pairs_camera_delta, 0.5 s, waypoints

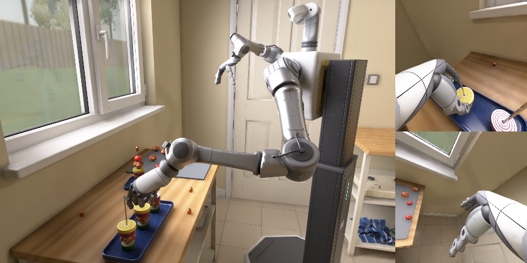R 165 -297 1541, 1 97 26, -73 -17 67, 104, tips 9 -10 133, 25 112 135, 7 113 135, -11 113 131. L -186 231 825, -26 79 55, 77 -16 61, 36, tips 12 -12 134, 17 -81 136, 7 -49 68, -11 -46 60. Base. Camera 536, -1 -97 -26

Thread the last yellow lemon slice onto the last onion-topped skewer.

R: position x=+0 y=+0 z=+0 | L: position x=+3 y=-98 z=-5 rotation rx=+0.0 ry=+2.3 rz=+0.6 grip=+13 thumb thumb_x=-1 thumb_y=+6 thumb_z=+0 index index_x=+0 index_y=-13 index_z=+0 middle middle_x=+0 middle_y=+1 middle_z=+11 ring ring_x=+0 ring_y=+2 ring_z=+10 | base forward=+0 left=+0 turn_left=+0.0
